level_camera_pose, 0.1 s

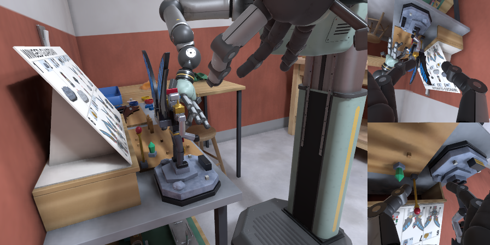R -48 245 641, -27 81 -53, 80 -12 -58, 60, tips 0 -40 145, 23 103 129, 0 38 146, -23 102 129. L 61 42 298, -45 75 48, -73 1 -69, 44, tips 0 32 145, 23 -103 129, 0 -30 147, -23 -102 129. Base. Camera 345, -3 34 94, 100 8 0
R488561410473581447580488442060t500500500i500500500m500500500r500500500 L515511324455575548427501431044t500500500i500500500m500500500r500500500 B500500500

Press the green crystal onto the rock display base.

R482563418475572435589491456059m500501500 L515510324455575548427501431044r500501501
